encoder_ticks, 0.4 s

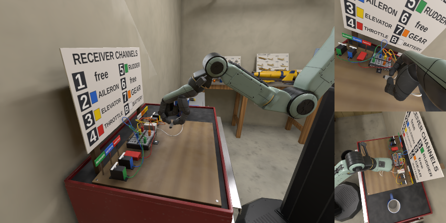R joints 20 22 99 -9 -82 31, 680 -221 70, 17 13 -98, 65 -76 1, 0, tips 22 42 129, 24 68 131, 8 53 77, -13 51 69. Torso joints 769. Camera 888 269 345, -33 -86 -38, -93 37 -2
2274,2293,3176,1944,1111,2406,0,22,42,129,24,68,131,8,53,77,-13,51,69,769

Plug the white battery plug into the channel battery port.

2331,2271,3177,2124,1238,2010,0,22,47,126,25,63,129,8,54,76,-13,51,69,769
